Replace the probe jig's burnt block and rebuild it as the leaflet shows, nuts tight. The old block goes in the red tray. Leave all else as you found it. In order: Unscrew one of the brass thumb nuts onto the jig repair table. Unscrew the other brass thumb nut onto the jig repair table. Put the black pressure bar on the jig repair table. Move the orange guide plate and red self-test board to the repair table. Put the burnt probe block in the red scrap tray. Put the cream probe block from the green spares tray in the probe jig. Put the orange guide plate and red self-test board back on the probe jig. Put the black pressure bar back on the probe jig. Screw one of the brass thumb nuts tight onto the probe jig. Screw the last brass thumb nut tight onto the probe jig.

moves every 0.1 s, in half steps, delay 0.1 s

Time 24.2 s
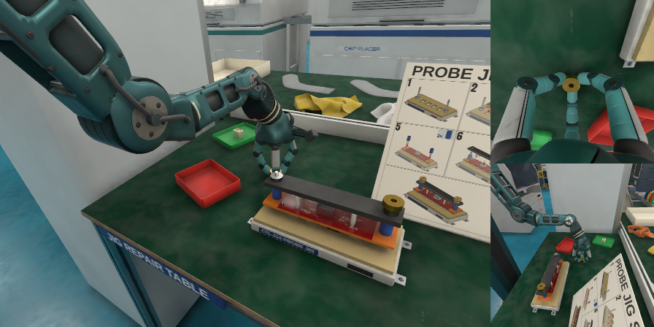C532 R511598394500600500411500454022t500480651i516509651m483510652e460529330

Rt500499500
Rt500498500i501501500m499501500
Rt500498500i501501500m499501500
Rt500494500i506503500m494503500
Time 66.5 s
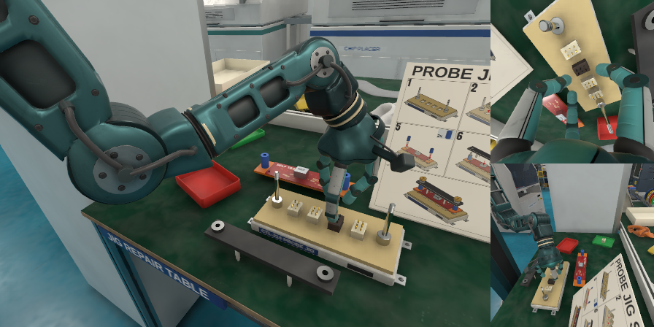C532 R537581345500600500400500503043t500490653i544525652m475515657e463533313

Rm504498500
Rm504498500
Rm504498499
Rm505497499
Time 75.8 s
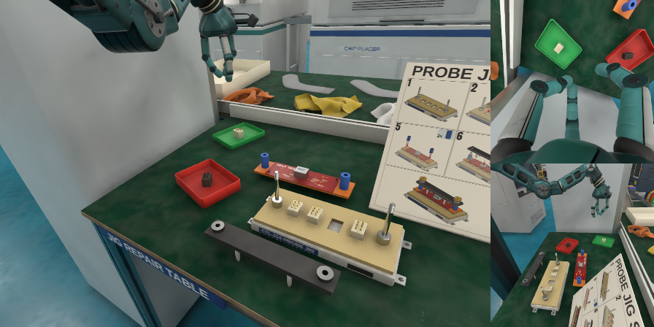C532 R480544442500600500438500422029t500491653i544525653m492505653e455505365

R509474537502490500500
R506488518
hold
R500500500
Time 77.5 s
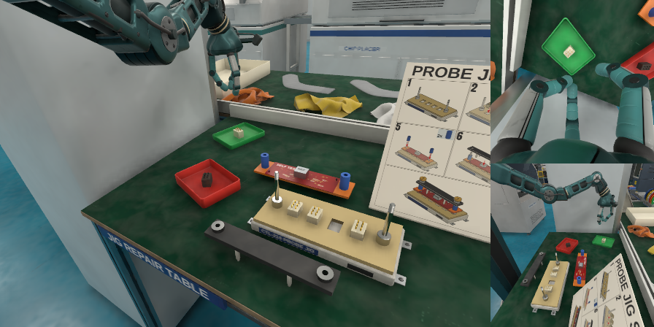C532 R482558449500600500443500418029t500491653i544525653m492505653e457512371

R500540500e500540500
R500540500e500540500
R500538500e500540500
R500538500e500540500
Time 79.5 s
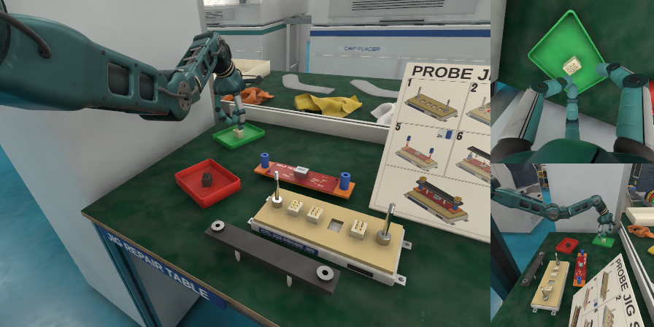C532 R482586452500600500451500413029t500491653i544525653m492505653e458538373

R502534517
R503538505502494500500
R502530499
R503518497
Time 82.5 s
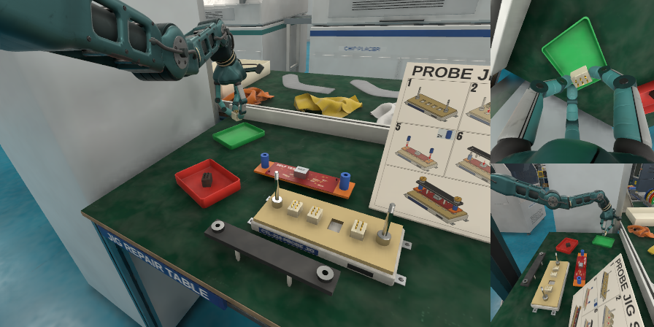C532 R483578455500600500461500408022t500491653i534519655m491505652e460518375

R500458500e498460500
R500458500e498460500
R500460500e500460500
R500460500e498460500
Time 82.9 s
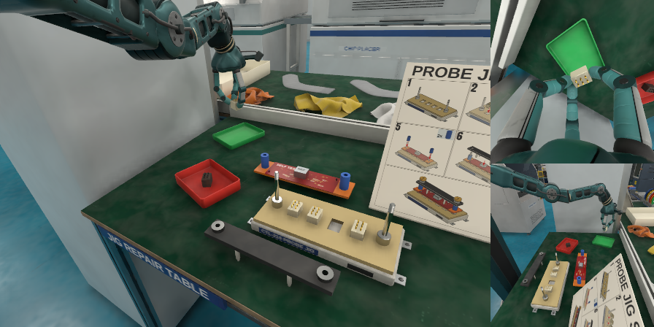C532 R483569455500600500461500408022t500491652i534519655m491505652e460509375

R500460500e498460500
R500460500e498460500
R500460498e498460500
R500460498e498458500
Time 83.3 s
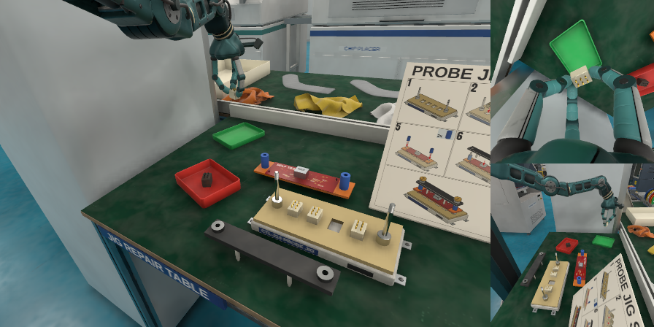C532 R483560455500600500461500408022t500491652i534519655m491505652e460501375

R500458500e500456500
R500460500e500456502
R500468500e500456502
R500484500e500470502
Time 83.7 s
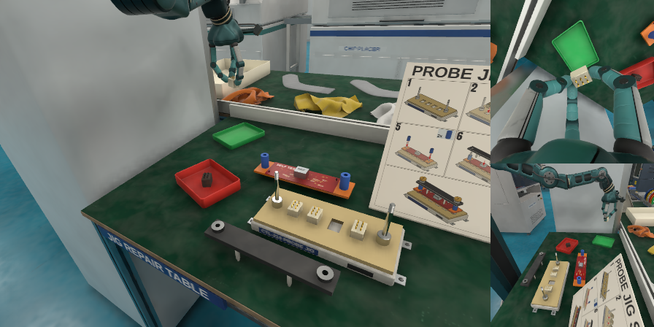C532 R483552455500600500461500408022t500491652i534519655m491505652e460492375

R500494500
hold
hold
hold
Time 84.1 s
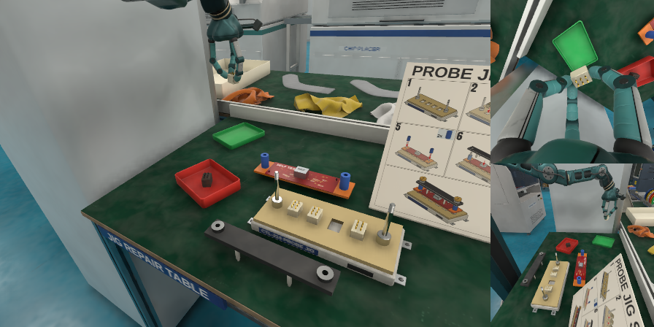C532 R483550455500600500461500408022t500491652i534519655m491505652e460488375

R506502485500504498500
R515506467500510498500
R527516443499518498500
R536520425499524496500
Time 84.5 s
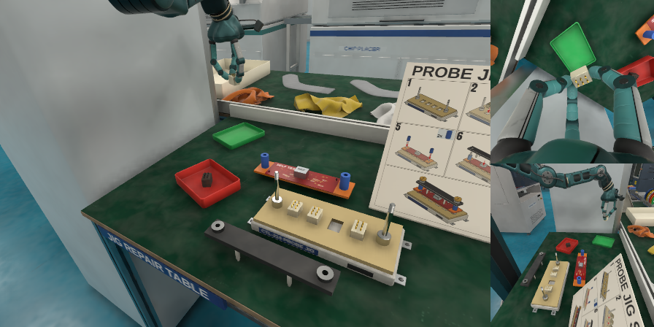C532 R484550453501600500459500409022t500491652i534519655m491505652e460494372

R542524410501528496500
R543526404501530496500
R543526404499530496500
R543526404499530496500
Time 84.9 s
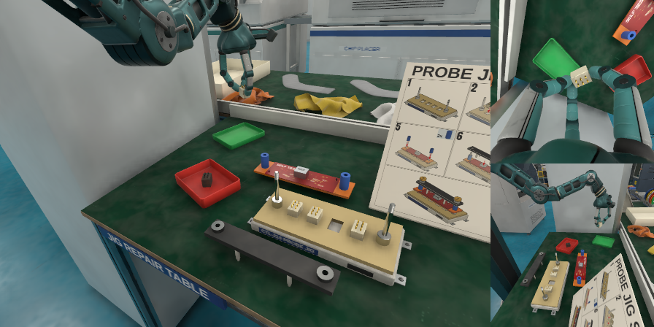C532 R493555434503600501441503419022t500491652i534519655m491505652e460512358

R545526404501530496500
R546528402501530496500
R545526404501530494500
R543526404500530494500
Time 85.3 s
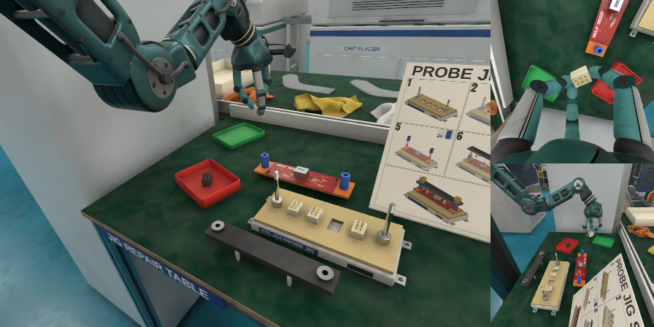C532 R503561413506600501425506434022t500491652i534519655m491505652e460523343

R543526404501530496500
R545526404501530496500
R545526404501530496500
R543526404501530494500
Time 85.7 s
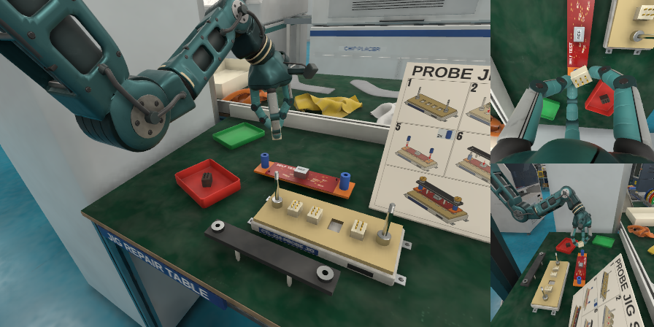C532 R513566393510599501412509453022t500491652i534519655m491505652e459530330

R543526404503530495500
R543526404503528495500
R545526404503528495500
R543526406503530495500
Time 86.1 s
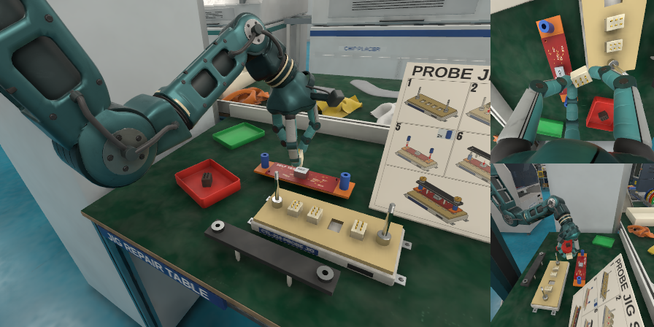C532 R523572372513599501405513473022t500491652i534519655m491505652e457534318

R543526404503530495500
R542528408503528495500
R536532425503524497500
R525536444501518496500
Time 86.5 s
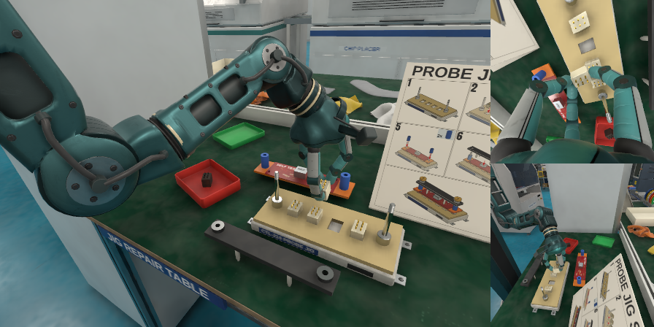C532 R532578352517599501402517495022t500491652i534519655m491505652e454536310

R514534471500510498500
R505526489
R500512498
hold
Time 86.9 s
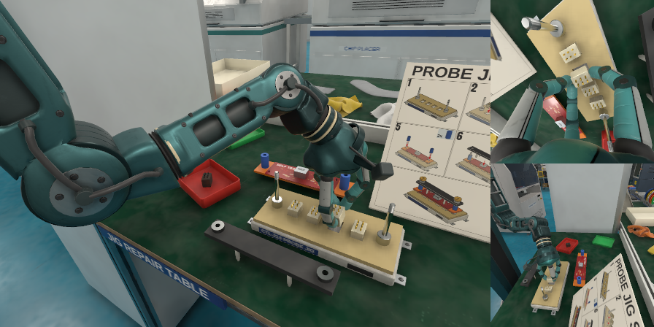C532 R536585345518598501402518504022t500491652i534519655m491505652e454536308

hold
hold
R502504500503496503500
R502508499509492504500
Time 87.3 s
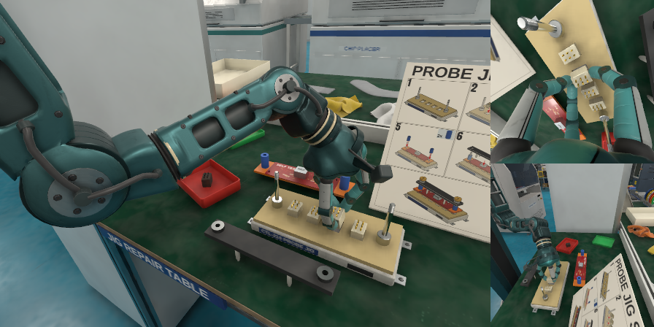C532 R536585345518598501402518503022t500491652i534519655m491505652e453536308

R502508499507494504500
R498504500
R494502499
R492502498500500502500
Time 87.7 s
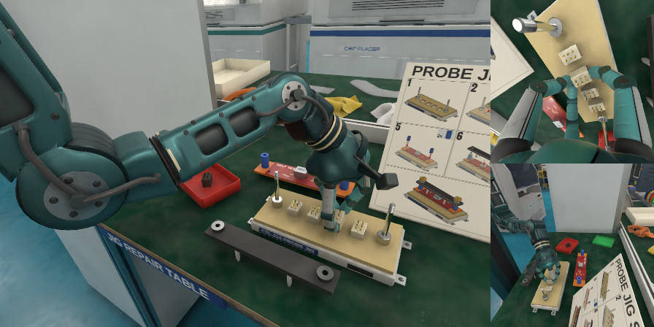C532 R536587344515599506401515501022t500491652i534519655m491505652e453536307

R498504500498500510500
R506506501495500521500t500501500m502499500
R510508501495500528500m504498500
R510510501495500526500t500502500
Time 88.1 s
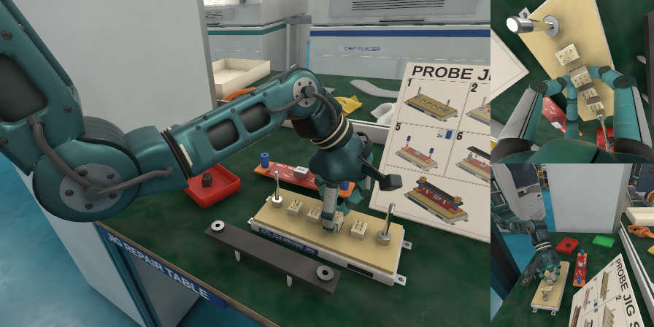C532 R536588344505600503400505500022t500491653i533519655m491505652e457535309

R506508500496500515500m504498500
R502506500t500503499m505497499
Rm505497498
R500500500500500500500
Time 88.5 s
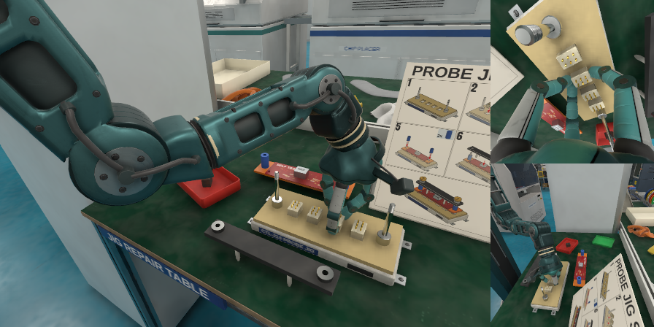C532 R537590345496600501400496500021t500492653i534519655m492504654e464533312

hold
hold
hold
Rt500495499i507504500m496502500
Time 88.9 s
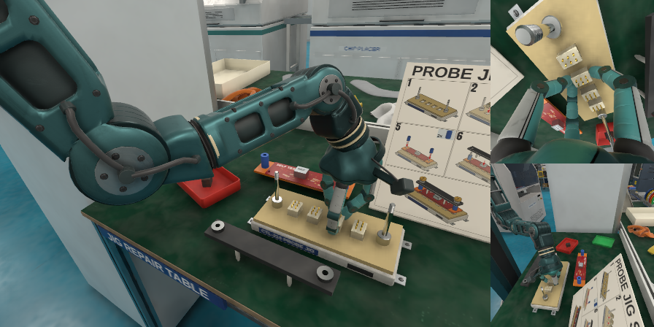C532 R537590345495600501400495500021t500492653i534520655m493504654e464533312

Ri509505501
Ri509505501
Rt500495499i509505500m496502500
Rt500494500m496502500
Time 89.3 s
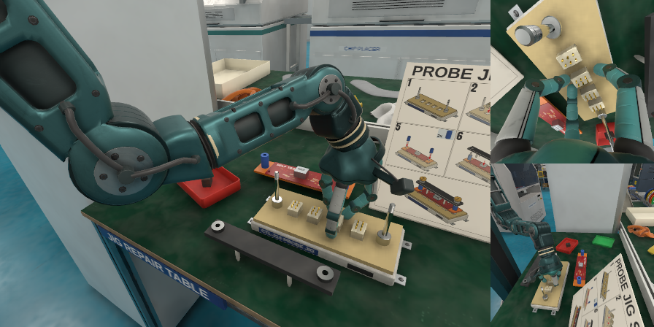C532 R537589345495600501400495500033t500487652i542524656m489506654e464533312

Rt500493501
Rt500491501i503501498m496502499
Rt500492501i503502498m496502499
Rt500492501
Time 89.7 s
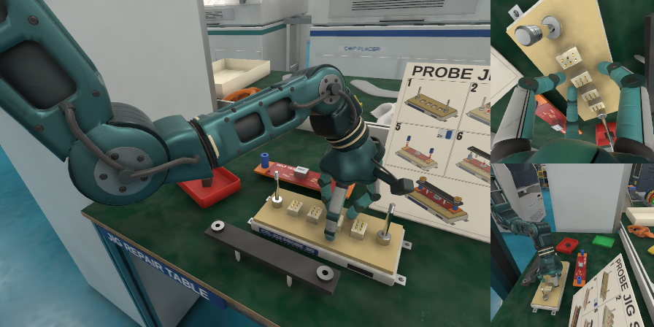C532 R537589345495600501400495500046t500478653i547527654m485508653e464533312

Rt500491501i501500499m496502500
Rt500491501m495503500
Rt500491500i499500499m495503500
R500498500t500491500m495503500
